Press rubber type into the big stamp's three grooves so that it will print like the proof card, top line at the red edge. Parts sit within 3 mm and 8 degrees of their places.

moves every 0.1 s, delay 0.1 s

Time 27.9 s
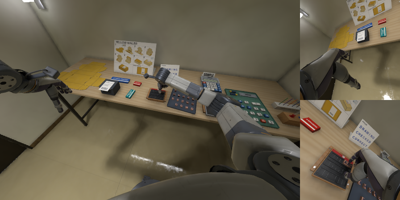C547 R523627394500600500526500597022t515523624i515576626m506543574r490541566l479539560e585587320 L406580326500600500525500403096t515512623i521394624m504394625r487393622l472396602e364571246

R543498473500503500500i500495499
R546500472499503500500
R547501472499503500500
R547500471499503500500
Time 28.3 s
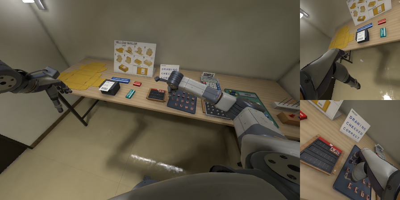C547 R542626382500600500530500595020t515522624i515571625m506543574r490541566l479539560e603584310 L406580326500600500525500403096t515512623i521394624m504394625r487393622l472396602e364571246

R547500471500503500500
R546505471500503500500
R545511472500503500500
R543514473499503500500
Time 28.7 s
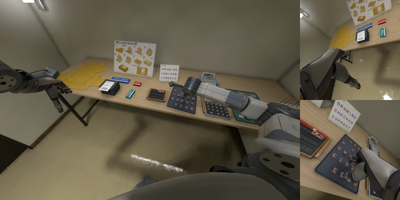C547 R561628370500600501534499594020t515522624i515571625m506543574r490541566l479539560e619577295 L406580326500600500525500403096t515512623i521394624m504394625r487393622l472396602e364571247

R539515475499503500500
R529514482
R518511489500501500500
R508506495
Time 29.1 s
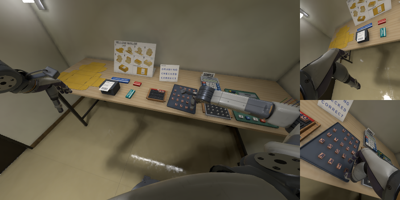C547 R574634361500600500537500593020t515522624i515571625m506543574r490541566l479539560e627569285 L406580326500600500525500403096t515512623i521394624m504394625r487393622l472396602e364571247

hold
hold
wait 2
R500507499500502500500t500504500i500495500
R500513498500504500500
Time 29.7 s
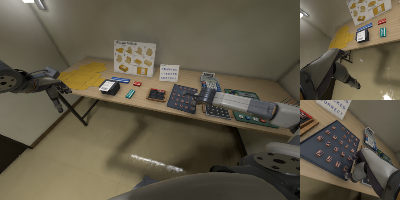C547 R574635361500600500538500592019t515523624i515571625m506543574r490541566l479539560e628569285 L406580326500600500525500403096t515512623i521394624m504394625r487393622l472396602e364571247

R500513499t500504500
R500509500t500504500i500495500
Rt500504500i500495500
Rt500504500i500495500
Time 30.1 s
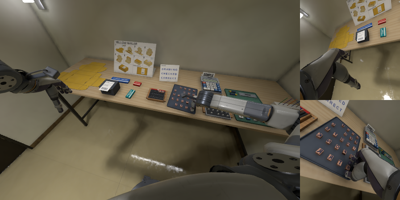C547 R574639361500600500540500591010t515528624i516564626m506543574r490541566l479539560e627571285 L406580326500600500525500403096t515512623i521394624m504394625r487393622l472396602e364571247

R500500500t500504500i500495500
Rt500504500i500495500
Rt499500500i500498500
R500499500t500506498i501493498m500500499r500500499l500500499
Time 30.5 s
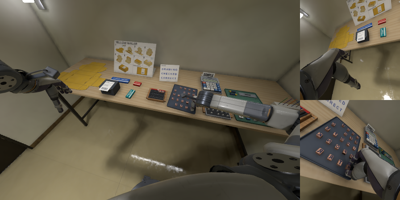C547 R574639361500600500540500591006t515531625i515561626m506543574r490541566l479539560e627571285 L406580326500600500525500403096t515512623i521394624m504394625r487393622l472396602e364571247

R500491500t501512496i502487495m500500497r500500497l500500497
R499481501t502518494i503484493
R490474507m500500497r500500497l501500497
R479474514500499500500i503484494m500500497r500500497l501501498
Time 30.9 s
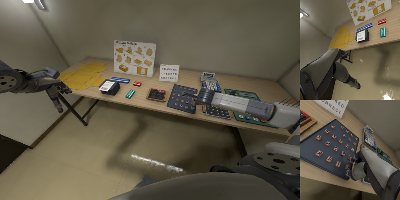C547 R572631363500600500540500592004t515532624i516559625m506543571r490541563l479539556e627570286 L406580326500600500525500403096t515512623i521394624m504394625r487393622l472396602e364571247

R468479523500498500500m500500497l501501498
R461487528499497500500t502517495m500500497r500500497l500500498
R457494530500496500500m500500497r500500497l500500498
R458498530500496500500
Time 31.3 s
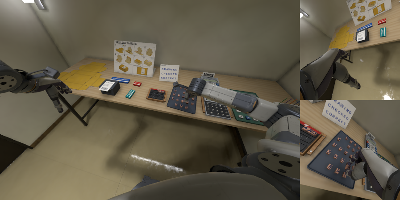C547 R558626372500600500537500593004t515532624i517559625m506544568r490541560l479540554e616579299 L406580326500600500525500403096t515512623i521394624m504394625r487393622l472396602e364571247

R459500530500497500500m500500497r500501497l500501498
R458501530500497500500
R458501529501497500500
R458500529501497500500m500501498r499501498l500501498
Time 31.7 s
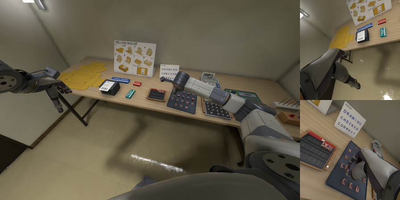C547 R541626385500600499532501595004t515532624i517559625m506544565r490541557l479541552e600585312 L406580326500600500525500403096t515512623i521394624m504394625r487393622l472396602e364571247

R458500530501497500500
R458500530500497500500
R461504528500497500500
R464507525501497500500
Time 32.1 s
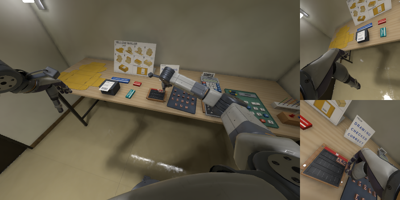C547 R523627398500600499528501596004t515532624i517559625m506545563r490542556l478542551e582586322 L406580326500600500525500403096t515512623i521394624m504394625r487393622l472396602e364571247

R474509518e470505508
R484509511501499500500
R493506505t503516494r500501500
R498502502
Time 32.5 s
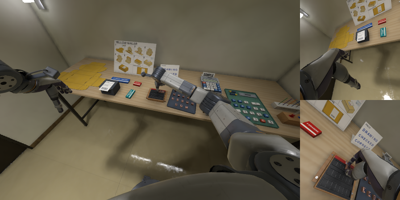C547 R515630403500600500526500597005t515532624i517559625m506545563r490542556l478542551e572587324 L406580326500600500525500403096t515512623i521394624m504394625r487393622l472396602e364571247

hold
hold
hold
R502504500500501500500
R503508500500502500500e502498500
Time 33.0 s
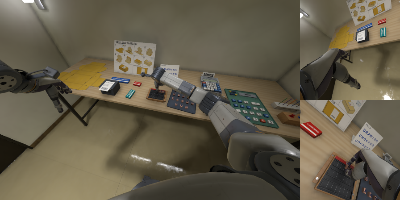C547 R515630403500600500526500597005t516532624i517559625m506545563r490543556l478542551e572588324 L406580326500600500525500403096t515512623i521394624m504394625r487393622l472396602e364571247

R502508499e503496501
R501505500e502495502
hold
R500501500
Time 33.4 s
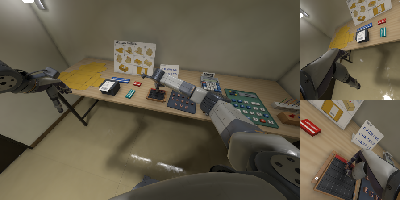C547 R516633403500600500528500596005t516532624i517559625m506545563r490543556l478542551e573586325 L406580326500600500525500403096t515512623i521394624m504394625r487393622l472396602e364571247

hold
hold
Rt502513497i501488496
R500501499t501504499i500496499
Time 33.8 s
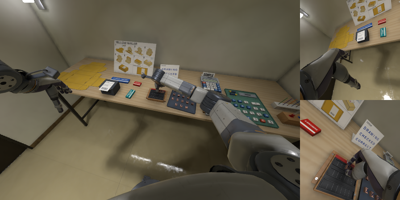C547 R516633403500600500528500596005t516532624i517559625m506545563r490543556l478542551e573586325 L406580326500600500525500403096t515512623i521394624m504394625r487393622l472396602e364571247

Rt500499500i500501500
Rt500497500i500503500
R500499500t500496500i500504500
R499496500
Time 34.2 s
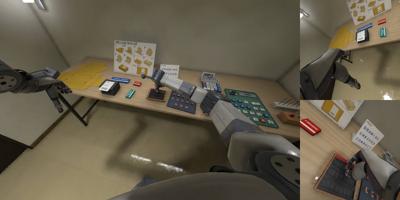C547 R516634403500600500528500596009t516530624i516562625m506545563r490543556l478542551e573586325 L406580326500600500525500403096t515512623i521394624m504394625r487393622l472396602e364571247

R499492500i500503500m500500501
R499489499m500499503r500499502l500499502
R499490490t499500500i499502500m500500506r500499504l500499503
R498494482m500500506r500497505l501498506
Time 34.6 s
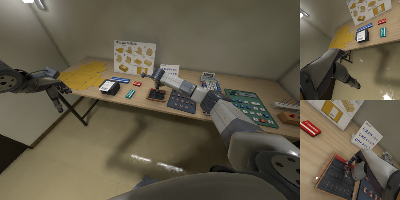C547 R516630402500600500528500596012t516527624i516565625m506544565r490542557l478541552e574585325 L406580326500600500525500403096t515512623i521394624m504394625r487393622l472396602e364571247

R498500485t499500500m500500503r500499506l500499503
R498505493m500500502
R499513498m500500502r500500504l500500502
R499518500r500500502
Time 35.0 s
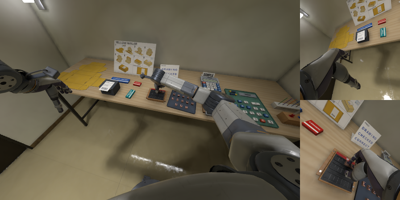C547 R515631397500600500528500596013t515527624i515567625m506544570r490541563l478540555e576586324 L406580326500600500525500403096t515512623i521394624m504394625r487393622l472396602e364571247

R500516499m500500502r500500502
R500515499498500500500i500502501m500500502l500500502
Rm500500502
R500515499i500502501m500500502l501500501
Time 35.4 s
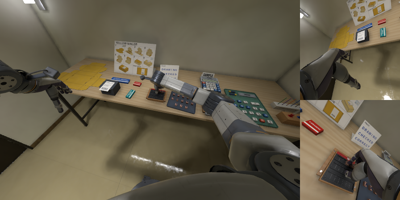C546 R515631399500600503528497596012t515527624i515565625m507544572r490540566l478540558e576587325 L406580326500600501525501403096t515512623i521394624m504394625r487393622l472396602e364572248

hold
Ri500503501l501499501
Ri500503501
hold
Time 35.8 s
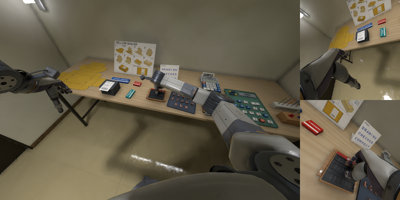C546 R515631399500600503528497596012t515527624i515566625m507544574r490540566l479539560e576587325 L406580326500600501525501403096t515512623i521394624m504394625r487393622l472396602e364571248

R500513499t500495501i500508502
R500501499i500509502
R502488499t500496500i500510502
R512485500i500508501
R524487497499501500500i500500499
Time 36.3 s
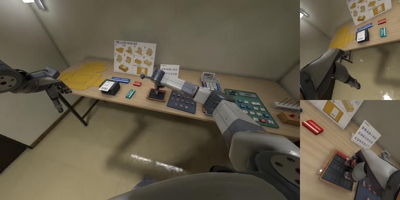C547 R517628397500600500528500596021t515523624i515575627m507544574r490540566l479539560e578584323 L406580326500600500525500403096t515512623i521394624m504394625r487393622l472396602e364571246

R538494493499502500500i500496499
R545498492500503500500
R549501492500503500500e538499481
R549501492500503500500
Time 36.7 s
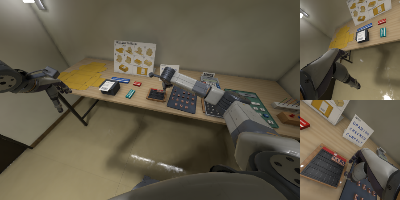C547 R534626394500600500532500595020t515523624i515572626m507544574r490540566l479539560e592583318 L406580326500600500525500403096t515512623i521394624m504394625r487393622l472396602e364571247

R549500492500503500500
R549499492500503500500
R549500492
R549501491499502500500
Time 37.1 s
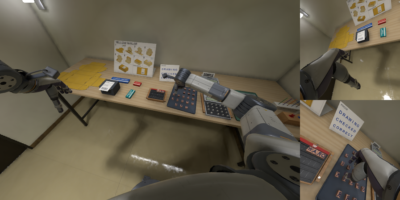C547 R554626390500600500535500594020t515523624i515571626m507544574r490540566l479539560e606580309 L406580326500600500525500403096t515512623i521394624m504394625r487393622l472396602e364571247

R549505491500503500500
R548510492500503500500
R546514492500503500500
R541516493
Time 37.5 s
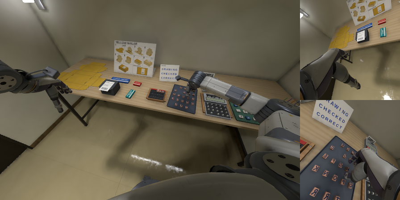C547 R575630387500600500539500592020t515523624i515571626m507544574r490540566l479539560e618575299 L406580326500600500525500403096t515512623i521394624m504394625r487393622l472396602e364571247

R530514495500502500500
R520511497
R509506499
hold
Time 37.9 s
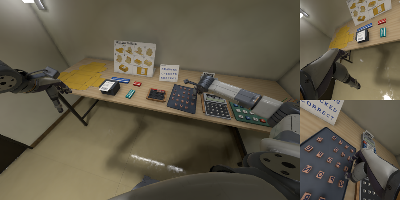C547 R584634385500600500541500591020t515523624i515571626m507544574r490540566l479539560e621574294 L406580326500600500525500403096t515512623i521394624m504394625r487393622l472396602e364571247

hold
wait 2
R500506499500503500500t500504500i500494500
R500512498500506500500
R499514498t500504500i500494500
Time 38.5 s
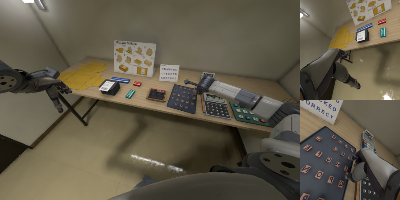C547 R584636385500600500543500590017t515524624i515569626m507544574r490540566l479539560e621575295 L406580326500600500525500403096t515512623i521394624m504394625r487393622l472396602e364571247

R500509500t500504500i500494500
R501504500i500494500
Rt500504500i500494500
R500500500t500504500i501493500
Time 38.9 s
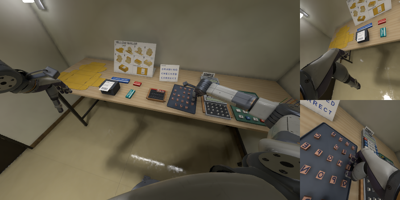C547 R584639385500600500545500589008t515529624i515561626m507544574r490540566l479539560e620576295 L406580326500600500525500403096t515512623i521394624m504394625r487393622l472396602e364571247

Rt500504500i501493500
Rt500505499i501493498l500500499
R500499500t501512497i502488495m500500497r500500497l500500498
R500491500t502518494i503483492l501500497
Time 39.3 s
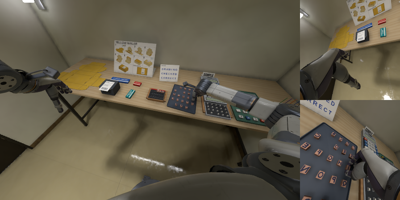C547 R584639385500600500545500589006t515529625i516558626m507544574r490540566l479539559e620576295 L406580326500600500525500403096t515512623i521394624m504394625r487393622l472396602e364571247

R498481501i503484493m500500497r500500497
R487474504500499500500t502519494i503482494m500500497r500500497l501501497
R474473506500498500500m500500497r500500497
R461480510500497500500i503482493m500500497l500500498
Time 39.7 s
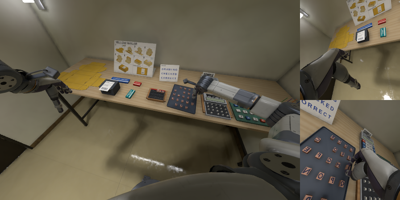C547 R580631386500600500544500590005t515531624i516558626m507544570r490540562l479539556e619575297 L406580326500600500525500403096t515512623i521394624m504394625r487393622l472396602e364571247

R453487513500496500500m500500497r500500497l500500498
R449494514499496500500
R449498514500496500500m500500497r500501497l500501498
R449500513500495500500
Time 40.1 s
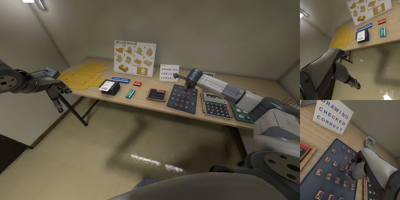C547 R561626391500600500540500592005t515531624i516557626m507544566r490540559l479540553e607579308 L406580326500600500525500403096t515512623i521394624m504394625r487393622l472396602e364571247

R449501513500495500500m500500497l500501498
R449500513500496500500
R448500514500496500500m500501498r500501499l500501499
R449500514501496500500
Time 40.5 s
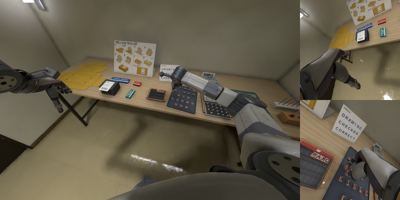C547 R540626397500600499534501594005t515531624i516558626m507544563r490541557l478541551e592583318 L406580326500600500525500403096t515512623i521394624m504394625r487393622l472396602e364571247

R450501513501496500500
R453504512500496500500r499501499
R457507511500496500500
R468509508
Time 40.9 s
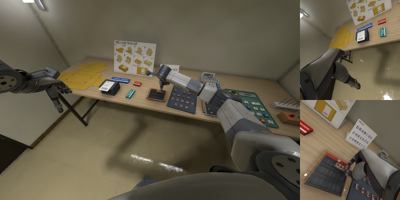C547 R519627402500600499528500596005t515531624i516558626m507545563r490542556l478541551e575583325 L406580326500600500525500403096t515512623i521394624m504394625r487393622l472396602e364571247

R480509505500498500500
R491505503
R498502501
hold
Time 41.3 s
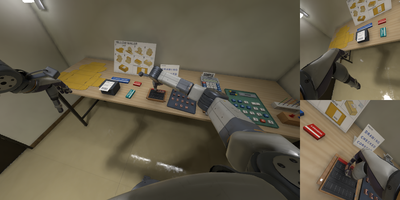C547 R512630404501600499525501597006t515531624i516558626m507545563r490542556l478541551e569584326 L406580326500600500525500403096t515512623i521394624m504394625r487393622l472396602e364571247

hold
hold
R501504500
R502507501e500507497
R502508501e500507497
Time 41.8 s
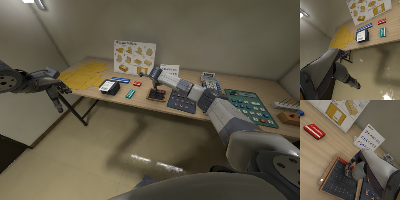C547 R512632405500600500525500597006t515531624i516558626m507545563r490542556l478541551e569585326 L406580326500600500525500403096t515512623i521394624m504394625r487393622l472396602e364571247

R501506500
hold
R500501500
hold
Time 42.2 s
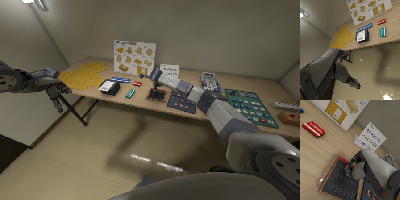C547 R512633405500600500525500597006t515531624i516558626m507545563r490542556l478541551e569586326 L406580326500600500525500403096t515512623i521394624m504394625r487393622l472396602e364571247

hold
Rt502514496i502487495
R500501500t501505499i501495499
Rt500499500i500501500
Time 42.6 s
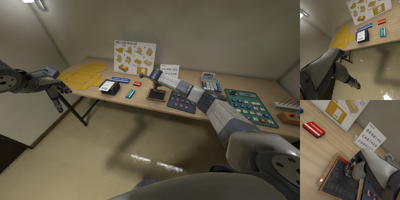C547 R512633405500600500525500597006t515530624i516558626m507545563r490542556l478541551e569586326 L406580326500600500525500403096t515512623i521394624m504394625r487393622l472396602e364571247

R500500500t500497500i500503500
R500498500t500495500i499505500
R500497500t500494499i499509499m500499505r500500503l500500503
R500492500t500497500i499507500m500499504r500499504l500499503
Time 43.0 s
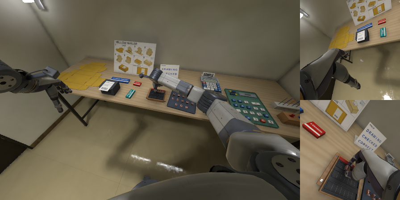C547 R512633404500600500525500597013t515526624i515564626m507545563r490542556l478541551e569586326 L406580326500600500525500403096t515512623i521394624m504394625r487393622l472396602e364571247

R500489498t500501500i500503500m500499508r500498507l501498506
R499490489m499500504r500499504l500499504
R498495481m499501504r500501504l500500503
R499500484m500500502r500500502l500500502
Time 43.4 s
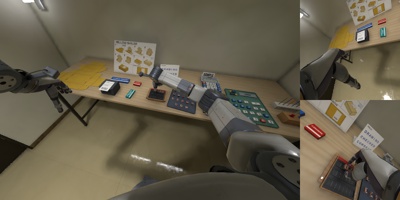C547 R512629400500600500525500597014t515526624i515567626m506544570r490541563l478540557e572585325 L406580326500600500525500403096t515512623i521394624m504394625r487393622l472396602e364571247

R499504492m500500502r500500502
R499513498m500500502
R499519500m500500502r500500501l501500501
R500517499i500501500m500500502r500499501
